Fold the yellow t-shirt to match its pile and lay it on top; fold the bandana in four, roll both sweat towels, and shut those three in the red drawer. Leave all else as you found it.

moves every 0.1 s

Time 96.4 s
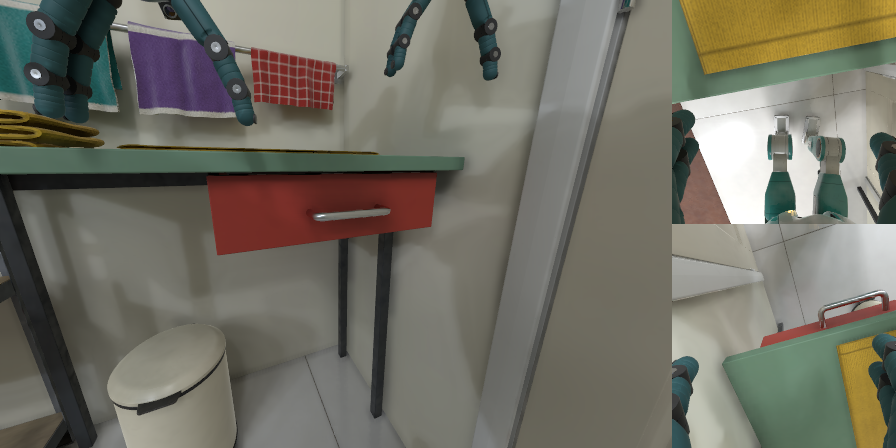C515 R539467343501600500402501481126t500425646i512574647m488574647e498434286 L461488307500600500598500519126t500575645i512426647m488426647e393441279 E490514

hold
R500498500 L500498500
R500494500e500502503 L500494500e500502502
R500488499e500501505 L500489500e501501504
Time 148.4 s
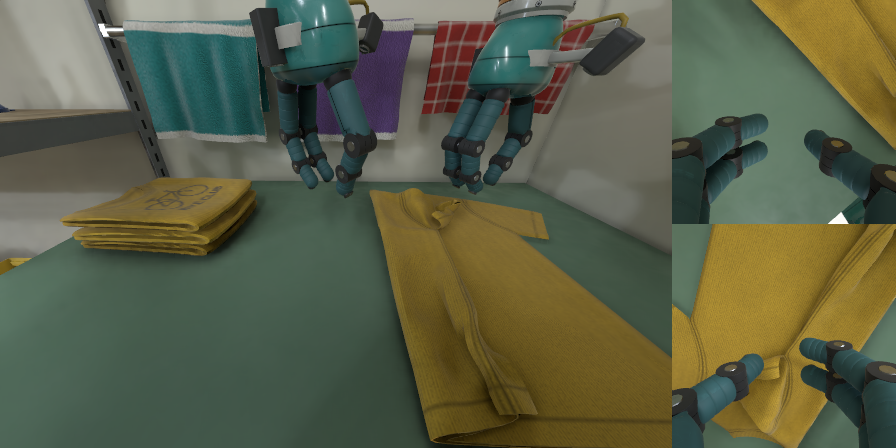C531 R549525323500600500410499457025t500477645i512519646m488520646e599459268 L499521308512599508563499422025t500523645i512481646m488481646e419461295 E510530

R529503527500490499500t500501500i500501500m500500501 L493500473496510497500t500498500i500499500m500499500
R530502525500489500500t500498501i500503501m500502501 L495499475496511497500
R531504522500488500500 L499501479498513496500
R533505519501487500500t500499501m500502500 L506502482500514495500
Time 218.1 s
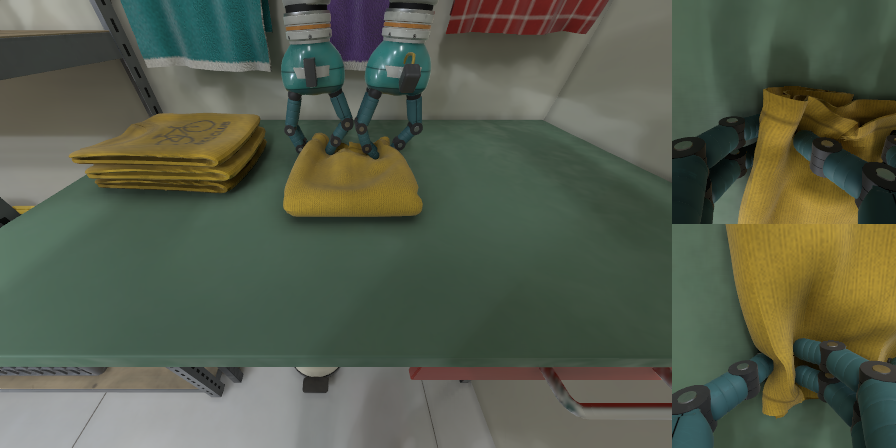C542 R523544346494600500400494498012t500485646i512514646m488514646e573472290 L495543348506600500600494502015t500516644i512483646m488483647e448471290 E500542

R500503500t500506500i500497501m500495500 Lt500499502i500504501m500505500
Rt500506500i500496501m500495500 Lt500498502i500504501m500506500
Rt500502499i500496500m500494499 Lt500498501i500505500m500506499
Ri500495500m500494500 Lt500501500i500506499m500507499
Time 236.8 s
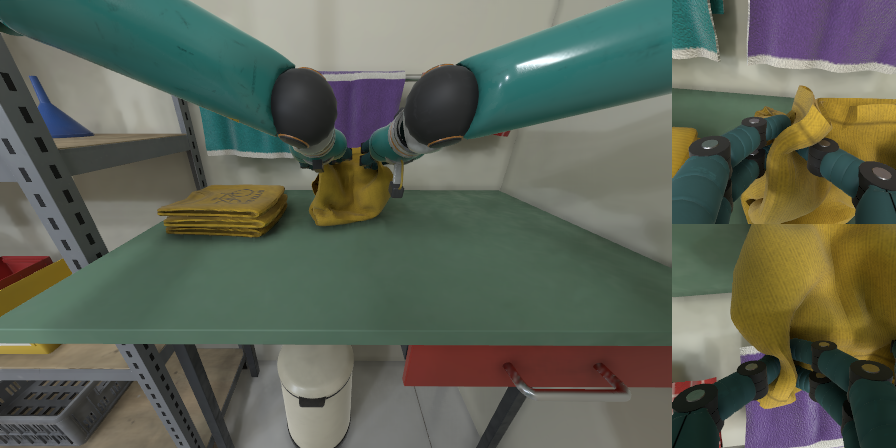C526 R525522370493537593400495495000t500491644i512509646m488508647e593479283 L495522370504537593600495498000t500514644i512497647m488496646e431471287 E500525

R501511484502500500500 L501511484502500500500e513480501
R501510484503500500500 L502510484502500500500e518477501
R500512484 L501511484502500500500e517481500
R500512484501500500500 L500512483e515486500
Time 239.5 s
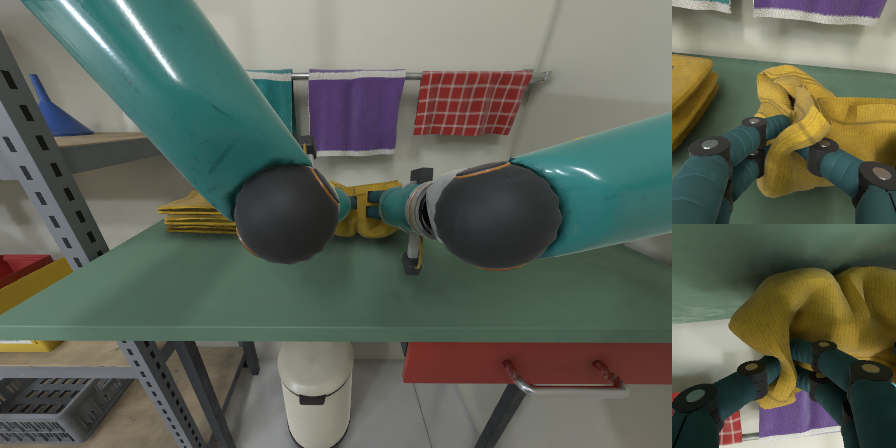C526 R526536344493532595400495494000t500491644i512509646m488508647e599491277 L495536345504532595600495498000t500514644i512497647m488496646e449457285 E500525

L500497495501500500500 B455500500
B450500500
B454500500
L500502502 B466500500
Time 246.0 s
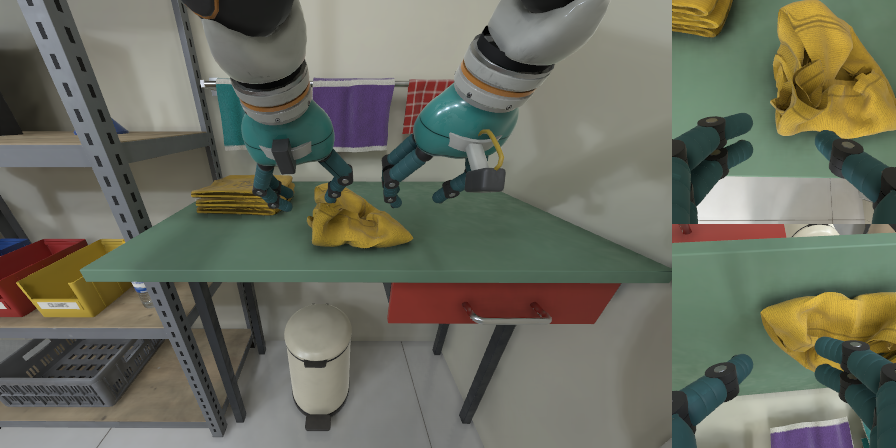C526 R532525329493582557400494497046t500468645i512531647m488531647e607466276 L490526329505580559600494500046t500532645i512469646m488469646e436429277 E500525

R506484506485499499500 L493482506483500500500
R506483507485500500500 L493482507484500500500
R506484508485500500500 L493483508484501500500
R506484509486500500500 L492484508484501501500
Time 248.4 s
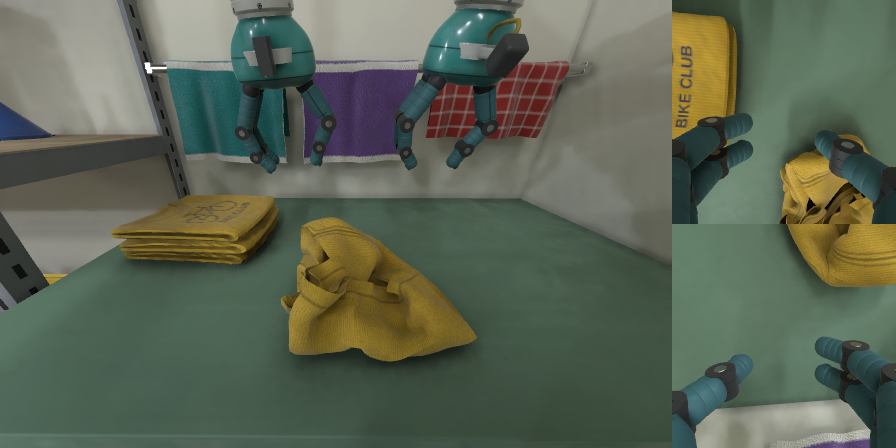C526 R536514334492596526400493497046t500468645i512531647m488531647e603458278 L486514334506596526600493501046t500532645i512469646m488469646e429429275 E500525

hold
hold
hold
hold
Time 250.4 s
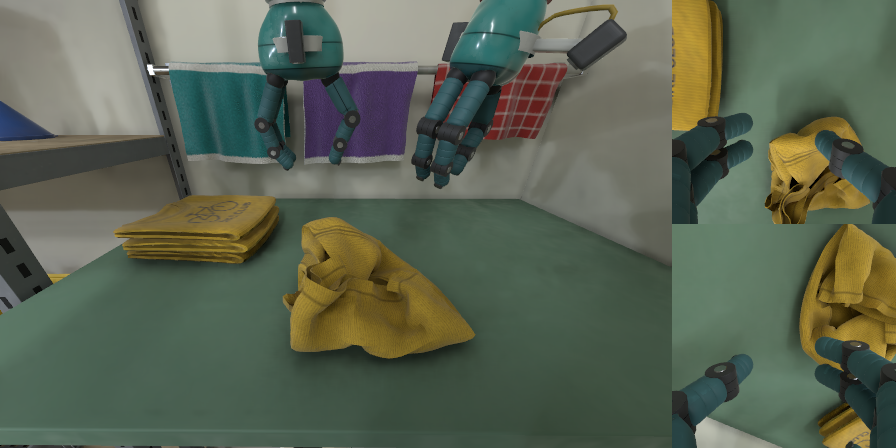C526 R536515321486598513428499431046t500468645i512531647m488531647e608460276 L493512331503598517600497501046t500532645i512469646m488469646e436430277 E500525

R500501490498484497500 L506499498498500501500
R500501491499484497500 L505499498498500501500
R500502491499483498500 L505500498497500501500
R500501491498483498500 L506499498
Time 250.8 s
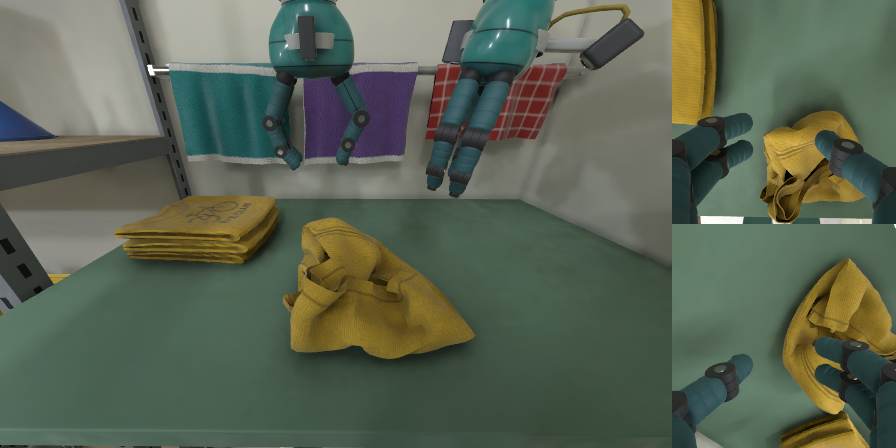C526 R536516317488599508447500415046t500468645i512531647m488531647e608460275 L495512330502599514600498501046t500532645i512469646m488469646e439431278 E500525

R500501491498484498500 L506499498498500500500
R500501490499484498500 L506499497498500501500
R500501490499484498500 L506499497498500501500
R500501491498484498500 L506498498498500501500
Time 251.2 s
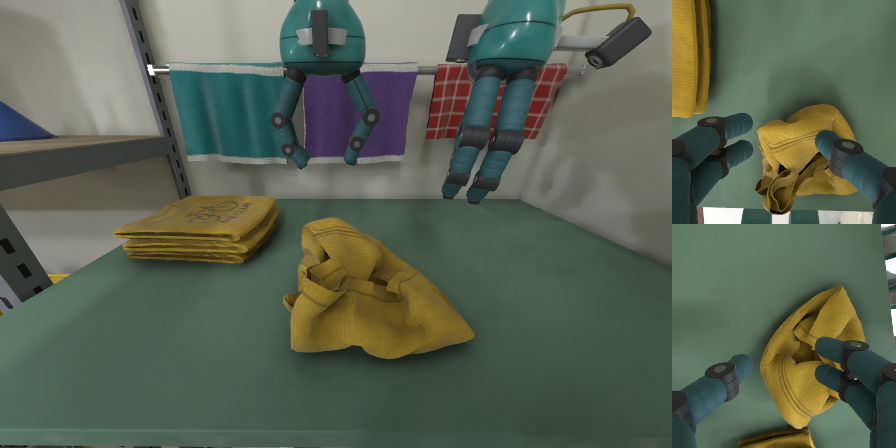C526 R536516312489599503470499405046t500468645i512531647m488531647e608460275 L498512329501599511600499501046t500532645i512469646m488469646e442432279 E500525

R500501492498485498500 L505499498498500501500
R500501495499490499500 L503500499
hold
hold
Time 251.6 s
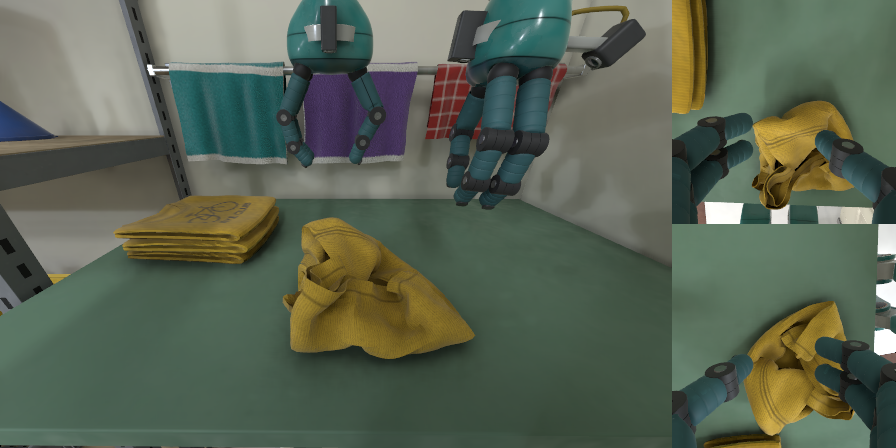C526 R536516310491600500485498401046t500468645i512531647m488531647e607461276 L499511328500600509600500501046t500532645i512469646m488469646e444432279 E500525

hold
E500508
E500529
E500553
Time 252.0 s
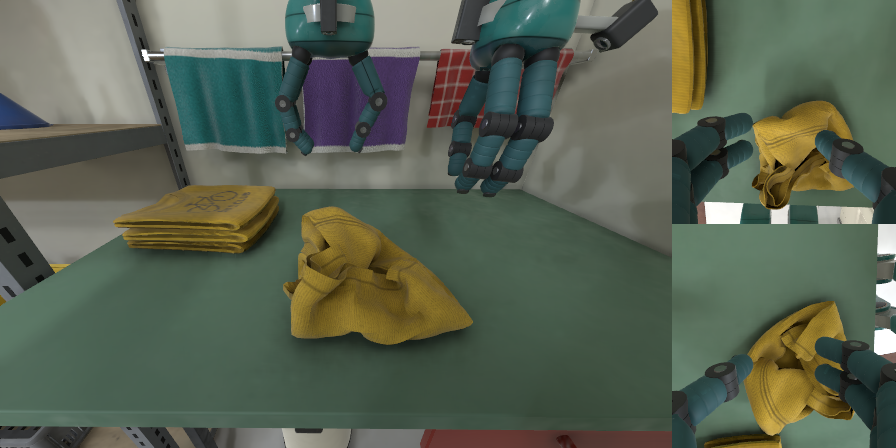C529 R536515310491600500484498401046t500468645i512531647m488531647e607459276 L499510328500600509600500501046t500532645i512469646m488469646e444431279 E500529

E500566
E500556
hold
hold
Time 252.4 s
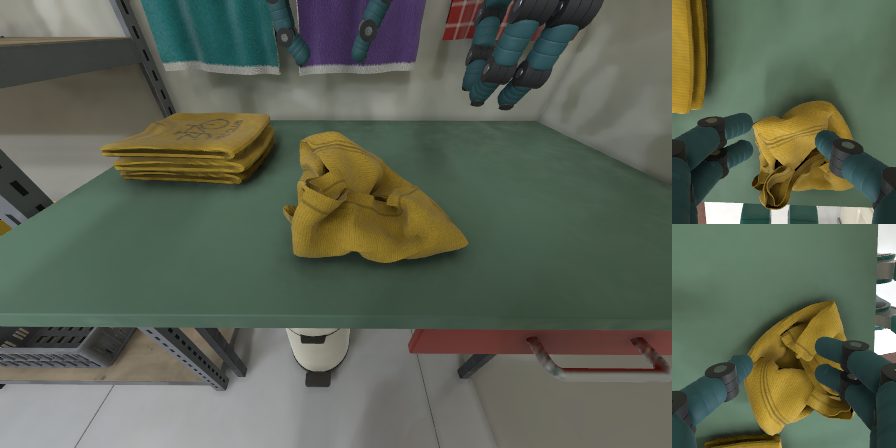C542 R536510312491600500484498401046t500468645i512531647m488531647e607455277 L500505330500600509600500501046t500532645i512469646m488469646e444426281 E500541

hold
hold
hold
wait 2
R501500499 L500503494498504499500t500492500i500508500m500508500
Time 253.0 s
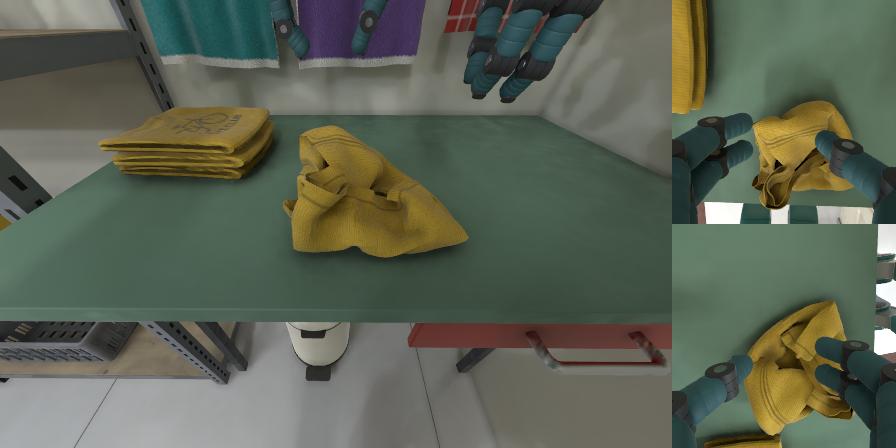C542 R536510312491600500484498401046t500468645i512531647m488531647e607455277 L500505330500600509600500500046t500532645i512469646m488469646e444426281 E500542

R503501499 L499506487497508499500t500489500i500511500m500512500
R504501500 L499507485498510499500t500489500i500512500m500512500
R505501500 L499506485498510498500t500497500i500502500m500502500
R505501499 L498507485497510498500t500490497i500507498m500507498
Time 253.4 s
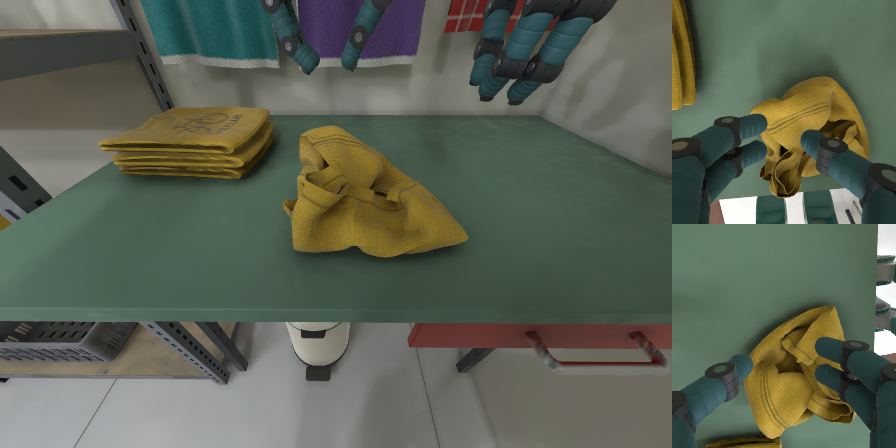C542 R538511311491600500484498401046t500468645i512531647m488531647e608455276 L499508323503600505599497486025t500521645i512479646m488479646e439426281 E500542

R504501500 L499508486496511499500t500498500i500501500m500502500
R504501500 L499508486496512499500t500493498i500507499m500507499
R505501500 L499508486497512498500t500502502i500500501m500500501
R505501500 L499509486497513498500t500498500i500502500m500502500
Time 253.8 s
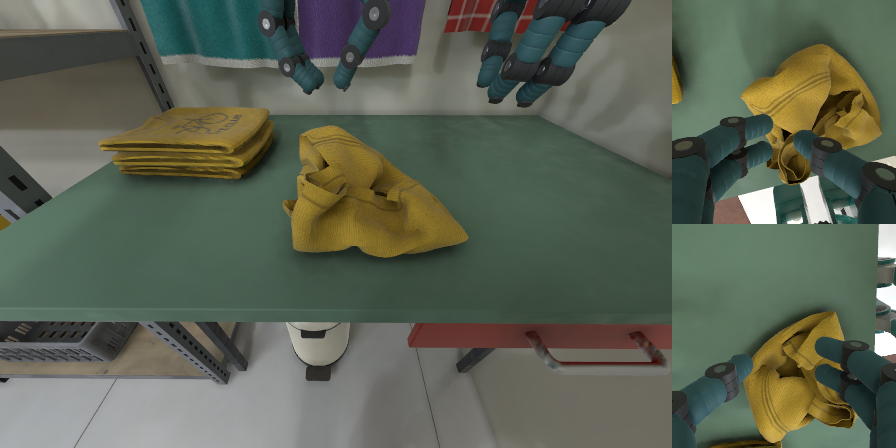C542 R540511311491600500484498401046t500468645i512531647m488531647e610455275 L499512316506600499595494468016t500517645i512483646m488484646e436429282 E500542

R505502501 L499509487496514498500t500503502i500498501m500498501
R505502502500499500500 L499510488496512496500t500502501e492507502
R506502502500498501500 L499511488496509494500
R506502502501497502500 L499512488497508494500t500501500
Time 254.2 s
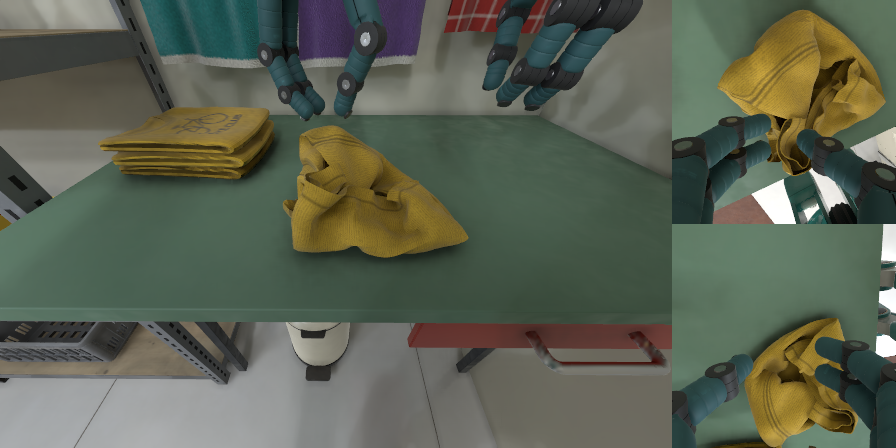C542 R542512312490599500486498401046t500468645i512531647m488531647e612455274 L499516311512599492587486453019t500518646i512482647m488483647e432432282 E500542

R505502503501496502500 L499512489497508493500
R506502505500495502500e505499496 L499513491496509492500
R506502506500496503500 L498513493496510493500
L499509496498506495500
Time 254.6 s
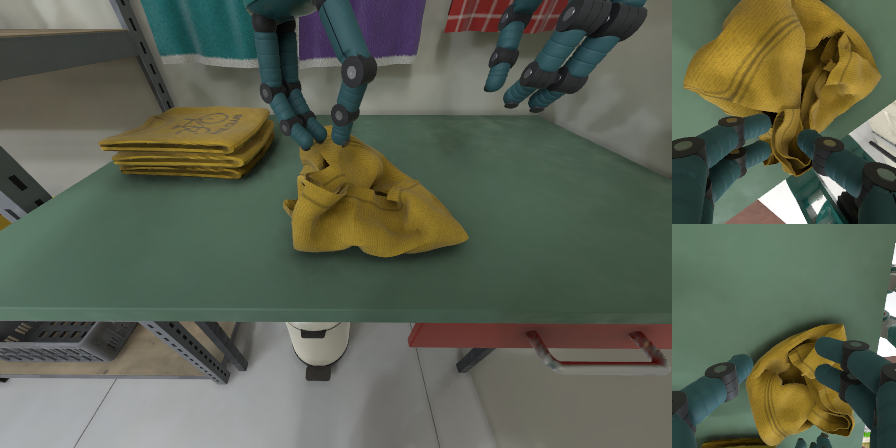C542 R545513314486599500492499400046t500468645i512531647m488531647e614456272 L499522307520597485578475443019t500519646i512482647m488483647e426438283 E500542

hold
L500500500500500500500
hold
L500500500
hold
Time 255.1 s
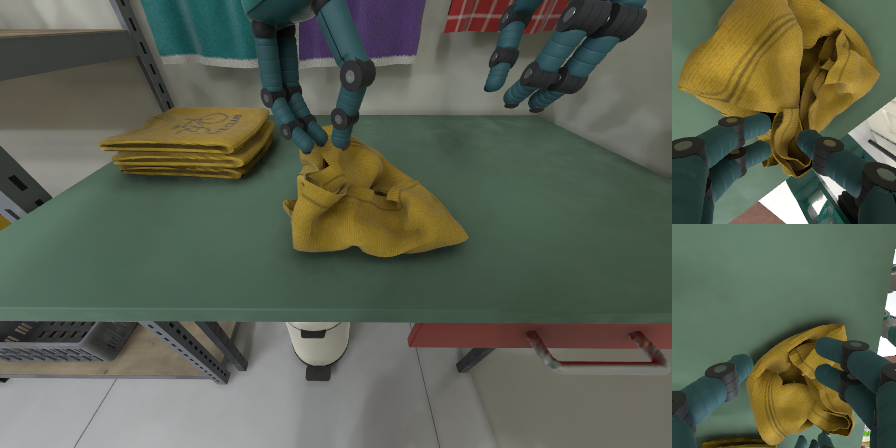C542 R545513314486599500492499400046t500468645i512531647m488531647e614456272 L499522307521597485578474443019t500519646i512482647m488483647e425439284 E500542

hold
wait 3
L501504499
L501508499
L501510499
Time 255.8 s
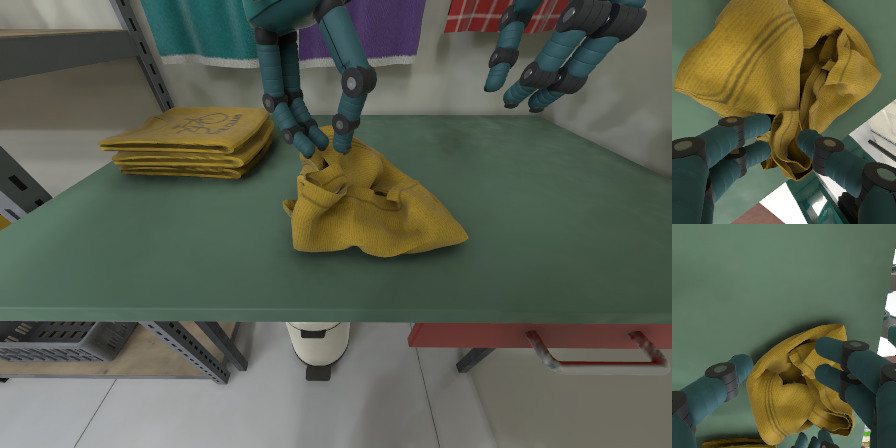C542 R545513314486599500492499400046t500468645i512531647m488531647e614456272 L499524307521597485578474443019t500519646i512482647m488483647e425440284 E500542

L502510499
L502510498
R501500500 L502509499
L502509499
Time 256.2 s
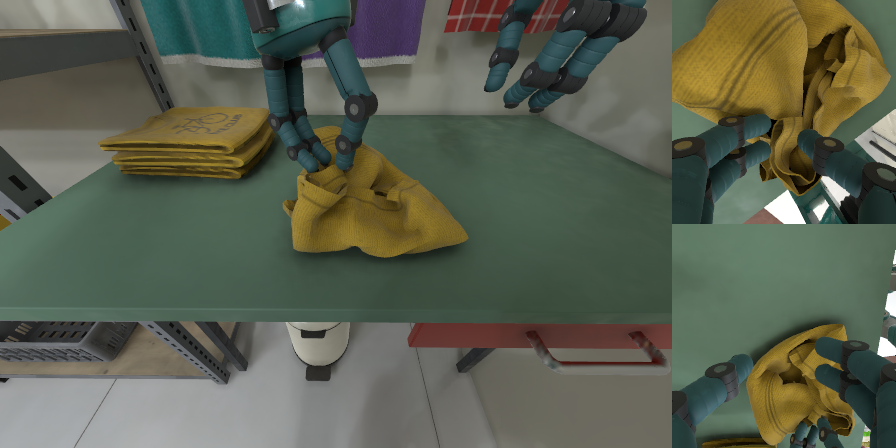C542 R545513314486599500492499400046t500468645i512531647m488531647e614456272 L500528306521597485578474443019t500519646i512482647m488483647e426443285 E500542

R500500500 L501509499
hold
L500502500
hold
hold
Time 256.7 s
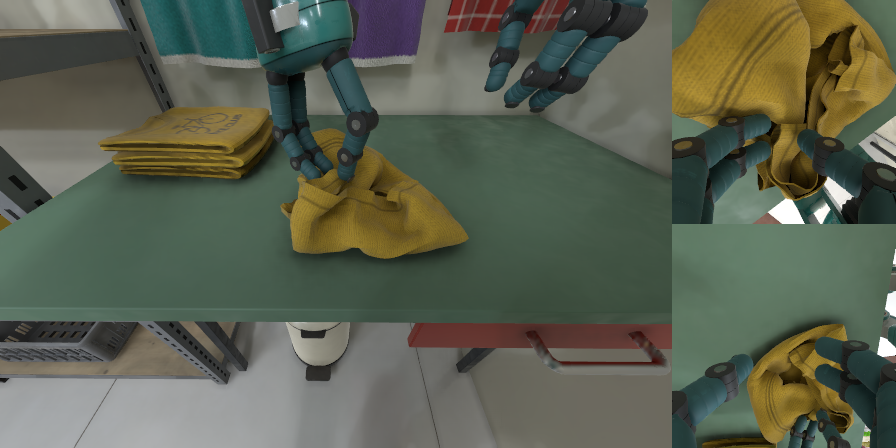C542 R545513314486599500492499400046t500468645i512531647m488531647e614456272 L500530306521597485578474443019t500519646i512482647m488483647e427444285 E500542

hold
L500501499
L500503498
L500504498
L500503498
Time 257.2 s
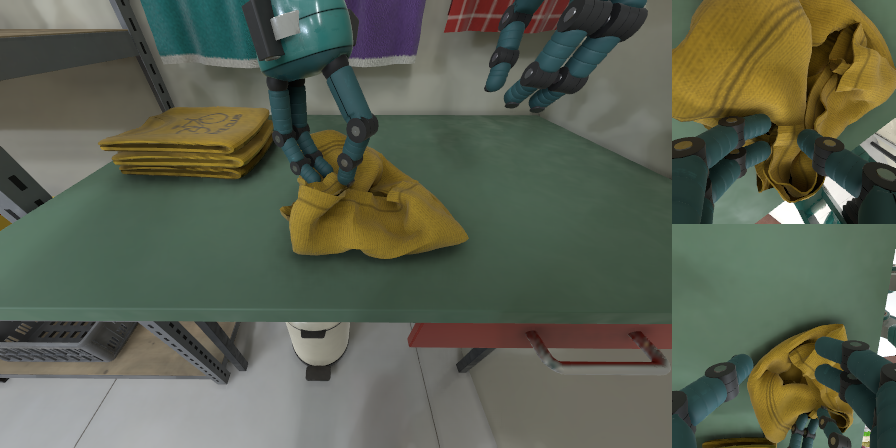C542 R545513314486599500492499400046t500468645i512531647m488531647e614456272 L500531305521597485578474443019t500519646i512482647m488483647e427444285 E500542

L500502498
hold
L500500500
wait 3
Lt500496500i500504500m500504500
Lt500495500i500505500m500505500
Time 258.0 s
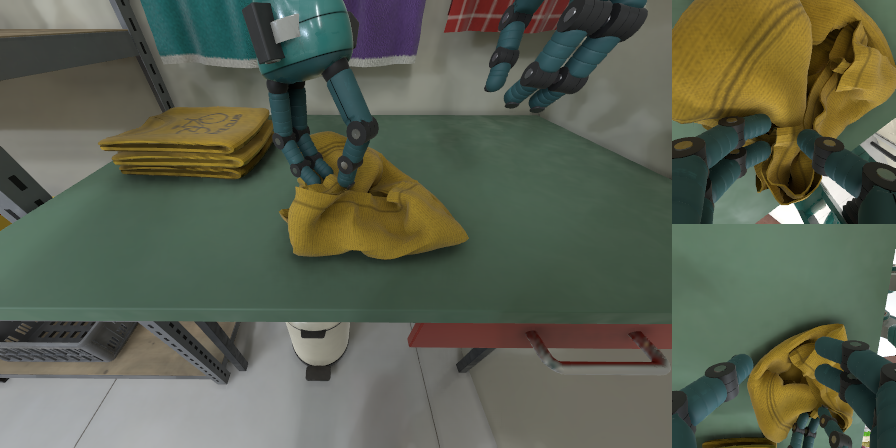C542 R545513314486599500492499400046t500468645i512531647m488531647e614456272 L500532305521597485578474443018t500518646i512483647m488483647e427444285 E500542

Lt500495500i500505500m500505500
Lt500495500i500505500m500505500
Lt500495500i500505500m500505500
Lt500495500i500505500m500505500
